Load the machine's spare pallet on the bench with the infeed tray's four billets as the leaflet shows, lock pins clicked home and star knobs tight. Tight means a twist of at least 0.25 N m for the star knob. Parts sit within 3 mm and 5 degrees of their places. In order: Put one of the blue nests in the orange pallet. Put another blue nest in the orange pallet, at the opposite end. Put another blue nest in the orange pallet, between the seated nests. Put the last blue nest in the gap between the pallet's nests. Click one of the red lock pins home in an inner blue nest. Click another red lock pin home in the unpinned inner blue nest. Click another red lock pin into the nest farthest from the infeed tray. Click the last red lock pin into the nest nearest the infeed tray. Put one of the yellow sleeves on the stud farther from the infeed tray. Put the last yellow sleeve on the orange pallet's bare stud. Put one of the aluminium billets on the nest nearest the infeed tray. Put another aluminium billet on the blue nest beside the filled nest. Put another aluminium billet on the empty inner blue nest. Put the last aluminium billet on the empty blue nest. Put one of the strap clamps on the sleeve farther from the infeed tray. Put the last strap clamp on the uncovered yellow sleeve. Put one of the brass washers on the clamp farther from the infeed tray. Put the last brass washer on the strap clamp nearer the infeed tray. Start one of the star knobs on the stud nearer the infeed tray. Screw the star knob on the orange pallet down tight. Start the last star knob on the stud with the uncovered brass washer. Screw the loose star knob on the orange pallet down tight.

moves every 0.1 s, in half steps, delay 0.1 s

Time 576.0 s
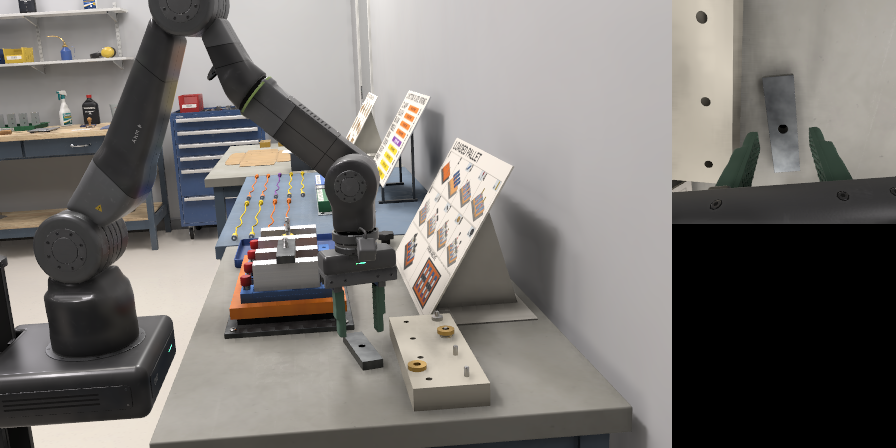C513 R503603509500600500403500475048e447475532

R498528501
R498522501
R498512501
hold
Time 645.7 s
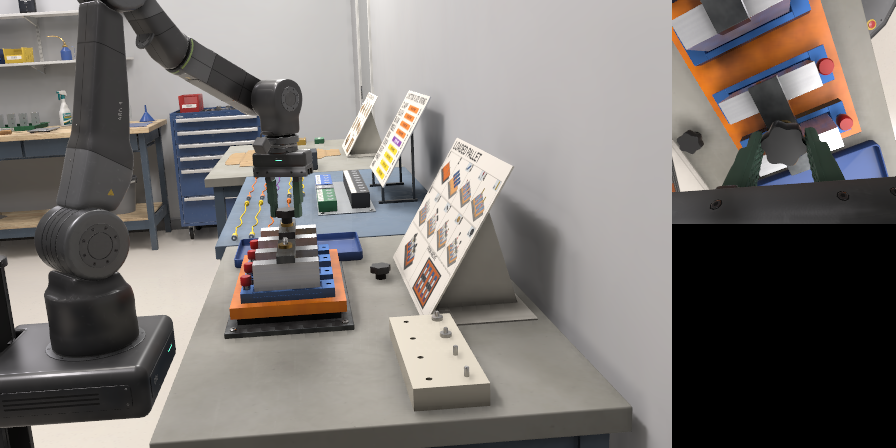C513 R469575603500600500404500527048e408462560

hold
hold
hold
R499488498
R499470498
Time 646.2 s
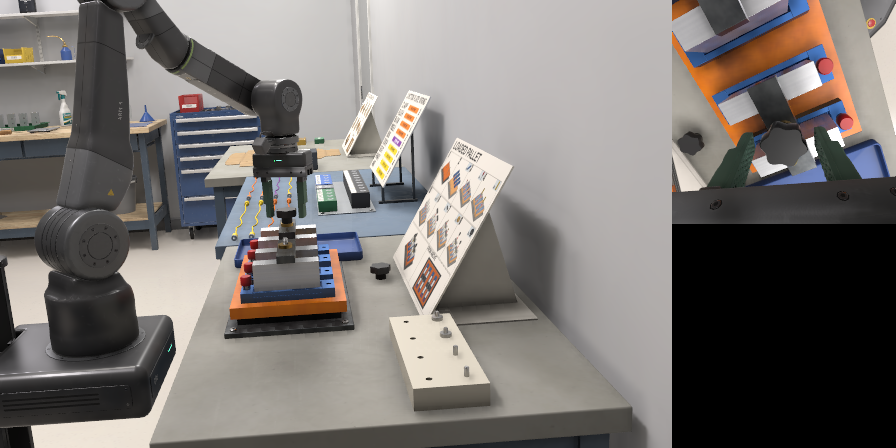C513 R469575603500600499404500528058e408462560

R509454499502496499500
R523446500500490500500
R537450500500476500500
R542460501500456500500
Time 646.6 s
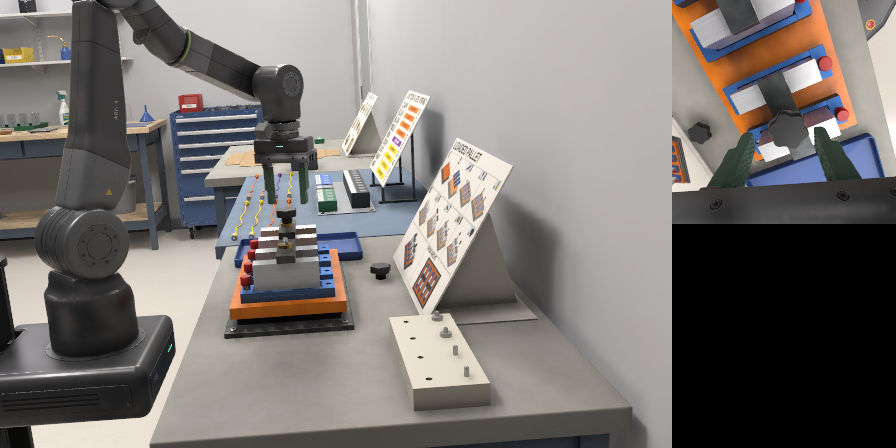C513 R473565603500600500403500523058e406461557

R542472501500442500500
R542484501500436500500
R539494500500434500500
R539500500500434500500
